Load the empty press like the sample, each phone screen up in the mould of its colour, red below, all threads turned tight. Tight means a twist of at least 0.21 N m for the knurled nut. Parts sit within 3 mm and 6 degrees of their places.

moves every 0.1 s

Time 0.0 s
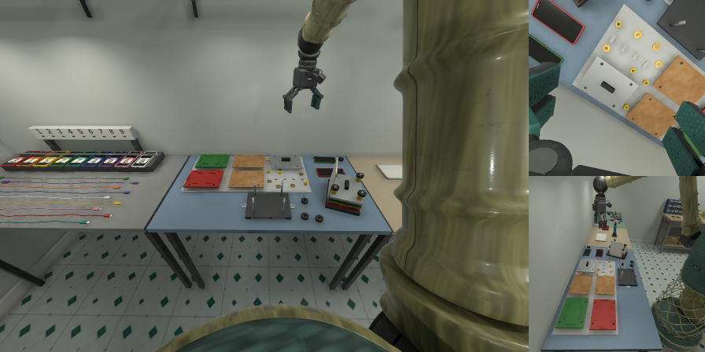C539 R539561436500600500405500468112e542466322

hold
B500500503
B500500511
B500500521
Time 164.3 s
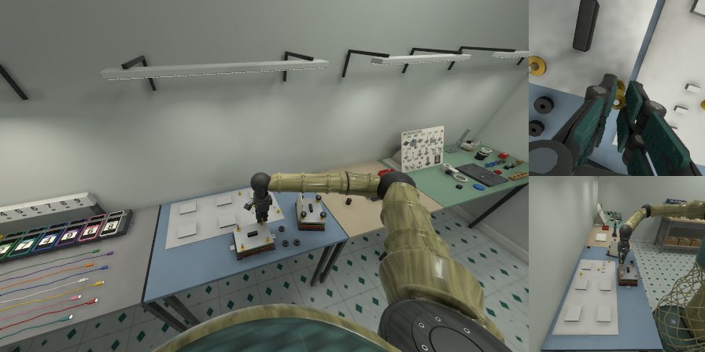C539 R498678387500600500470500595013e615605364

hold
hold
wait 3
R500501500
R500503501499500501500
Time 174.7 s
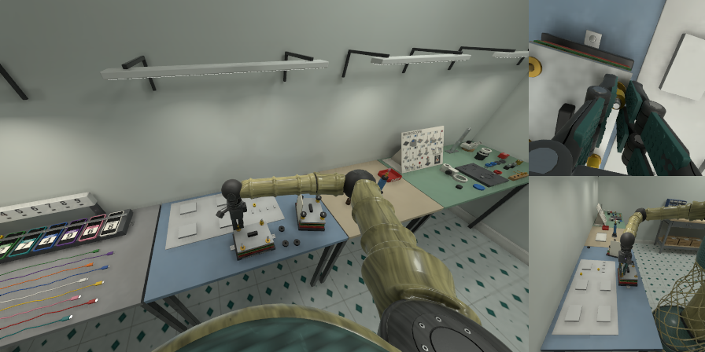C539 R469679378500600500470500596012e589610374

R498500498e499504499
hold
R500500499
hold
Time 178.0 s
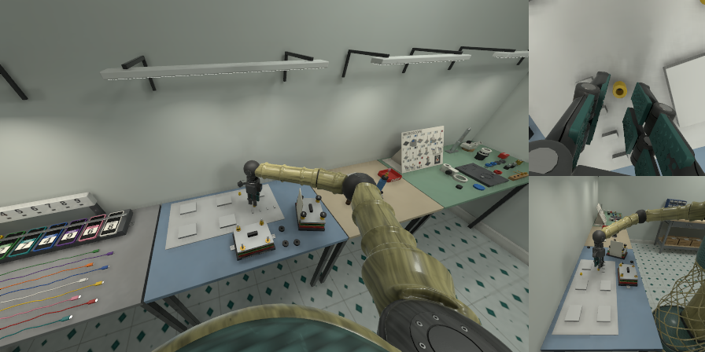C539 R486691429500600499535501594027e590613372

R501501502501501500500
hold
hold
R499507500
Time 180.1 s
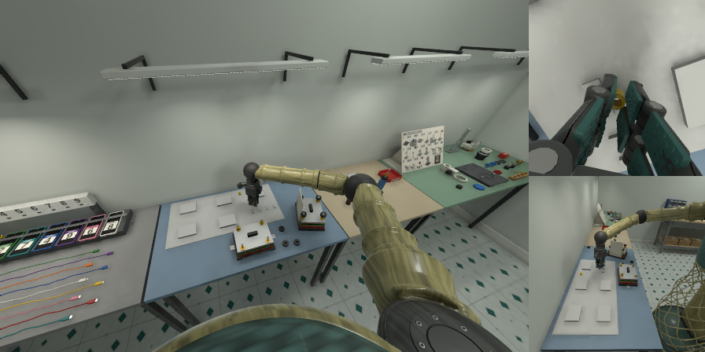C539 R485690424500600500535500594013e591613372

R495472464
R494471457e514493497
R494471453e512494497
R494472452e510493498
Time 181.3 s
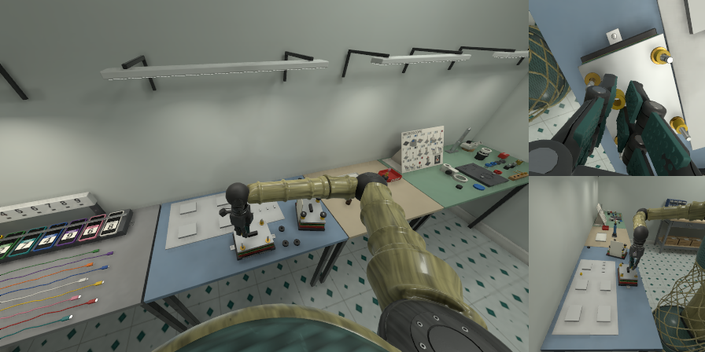C539 R477669361500600501535499594013e598611371

R496501473e494505501
R497500481e496503501
R498499490e498501501
R499500497e499502500
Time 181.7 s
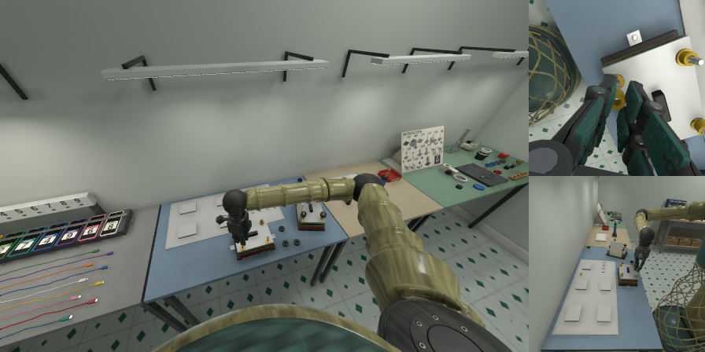C539 R476669354501600500535500594013e595612371

hold
R500500500
R500500500
R500504500
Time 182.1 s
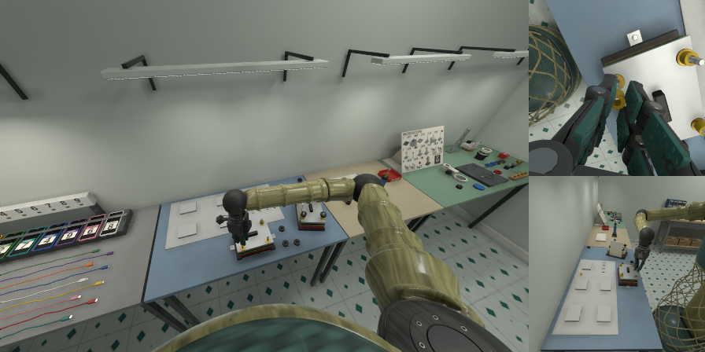C539 R476670354501600500535500594013e595612371

R500509500499500501500
R500513500
R500515500
R500514500
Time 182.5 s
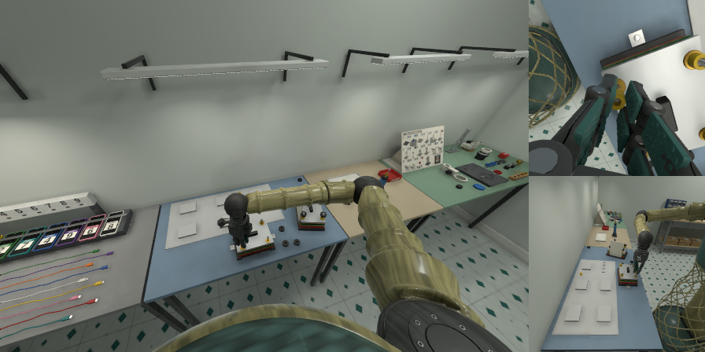C539 R476676354500600499535501594013e596614370

R500510500
R500506499
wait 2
R499499500
hold
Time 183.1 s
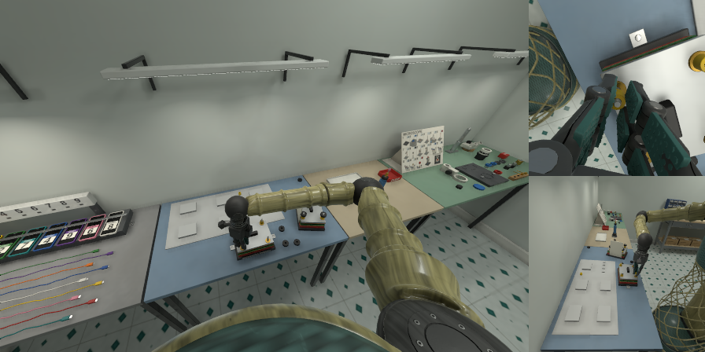C539 R477678354500600499535501594013e596616369

R500501500
R501503500
R500502501
R498501501
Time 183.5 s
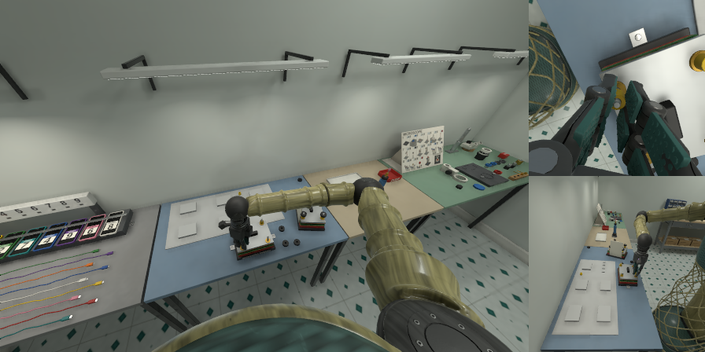C539 R477679354500600499535501594013e596616369

hold
R499500498
hold
R500501499
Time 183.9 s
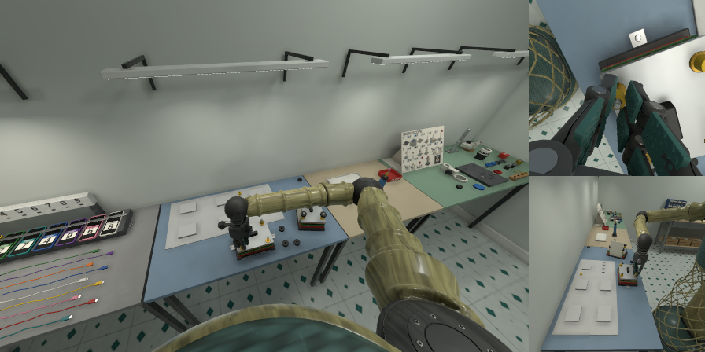C539 R476679354500600499535501594013e596616369

Re501504498
R500501500
R500502500
R500504500
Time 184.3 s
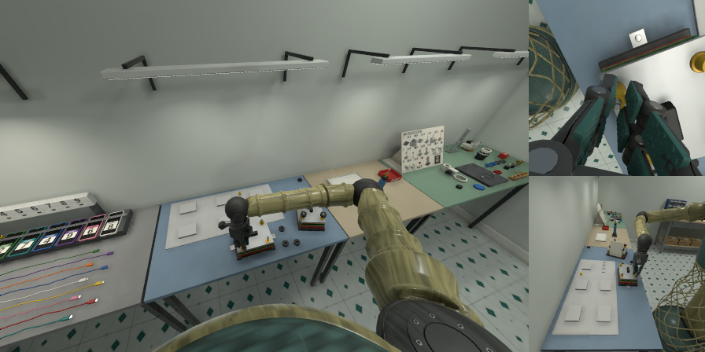C539 R477679354500600499535501594013e596617369

R500504500
R499504500
R499504500
R500503499500500500514
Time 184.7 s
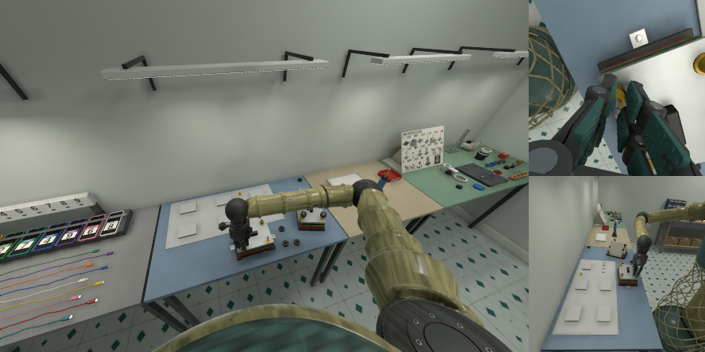C539 R476681354500600499535501594013e596618369

R500501499
hold
hold
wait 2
R499491500
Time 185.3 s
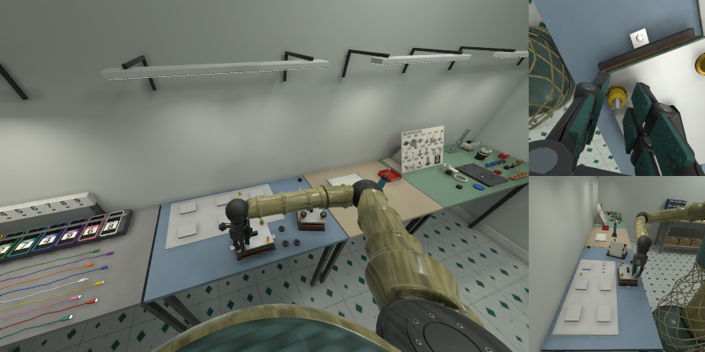C539 R477682354500600499535501594027e596618369

R499482502500499500500
R498477512501493500500e499488504
R496478524501486500500e498486505
R494486538500477499500e495483507
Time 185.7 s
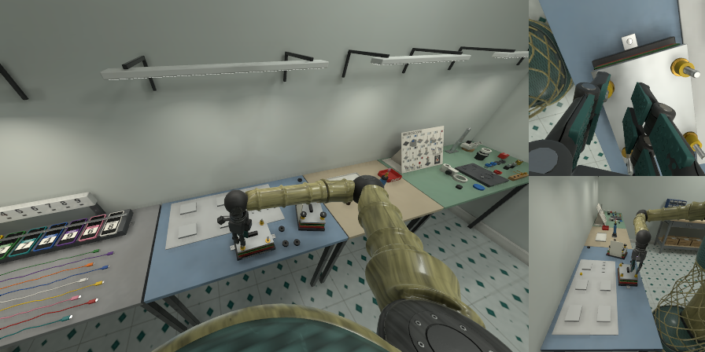C539 R476673360500600500524500597027e596613371

R492494549501471499500e494485507
R491498554501468500500e492486507
R492500555501468500500e490487507
R492503555501468500500e489491506
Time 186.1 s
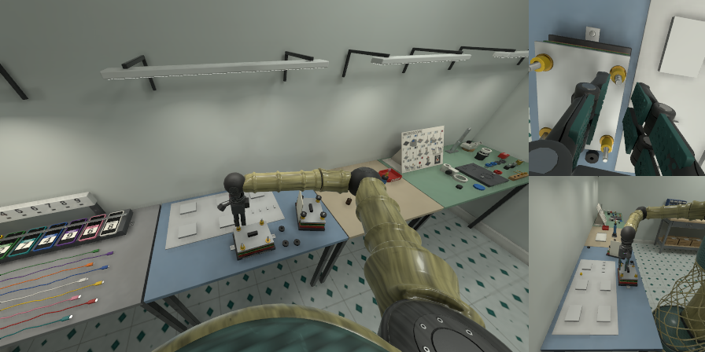C539 R472671382500600500478500597027e592606374

R492507554502467500500e485493506
R492512553502468499500e483495506
R492514553502469499500e481497506
R491515553502468500500e479499506
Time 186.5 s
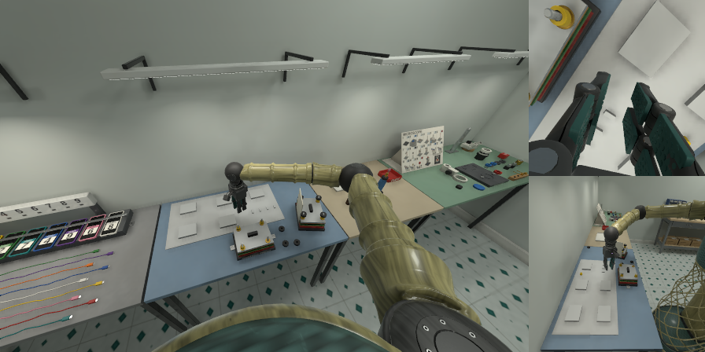C539 R468676406501600501434500575027e584604376

R492516552502469499500e478500505
R492517552502469499500e474501505
R492517552502469499500e472500505
R492517550503469499500e471502504
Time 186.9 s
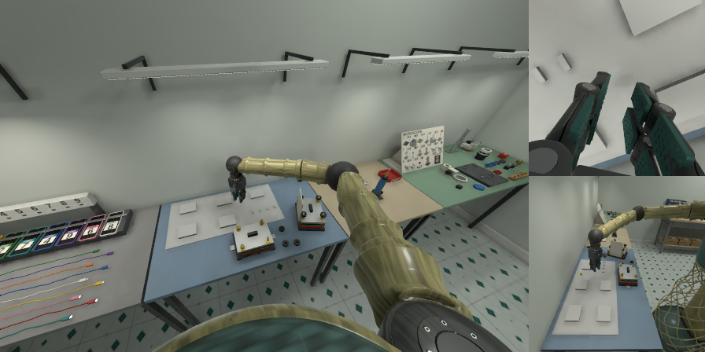C539 R465683430501600502407500537027e572604379

R492516549503470500500e470504503
R493514543502475500500e471504502
R495511535502479499500e475503501
R496508525502484499500e481503500
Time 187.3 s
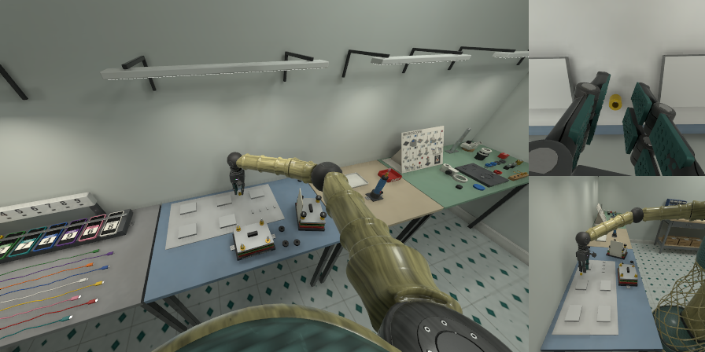C539 R462689449500600504400500497027e559606380

R497505516502490500500
R498503508501495500500
hold
hold
